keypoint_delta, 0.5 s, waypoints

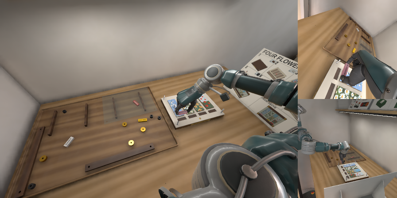R 170 472 363, -1 100 0, -97 -1 -25, 27, tips 15 18 124, 15 76 126, 6 45 63, -10 42 56, -22 41 51. Base. Head -38 46. Camera 560, 0 72 69, 100 0 0

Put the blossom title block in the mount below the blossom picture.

R505542499488499496518500502t501512498i501488498m500500500r500500500l501500500 B500500500
